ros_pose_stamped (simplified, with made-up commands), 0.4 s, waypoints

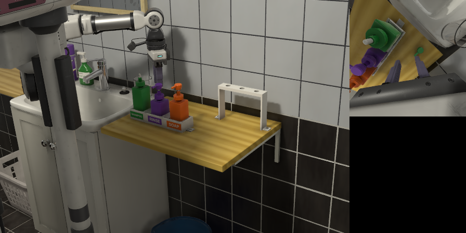R 719 -87 830, -1 0 -100, 77 64 -1, 38. Base. Camera -685 -855 1363, 82 42 -39, 43 -90 -5
pose: {position: {x: 0.7185, y: -0.0874, z: 0.8299}, orientation: {x: -0.425, y: -0.905, z: 0.002, w: 0.003}}
gripper: {position: 0.0381}
base: {forward: 0.0000, left: 0.0000, turn_left: 0.000}

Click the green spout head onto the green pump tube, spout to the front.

pose: {position: {x: 0.7609, y: -0.0647, z: 0.7663}, orientation: {x: -0.644, y: -0.765, z: -0.001, w: -0.001}}
base: {forward: -0.0001, left: 0.0000, turn_left: 0.000}
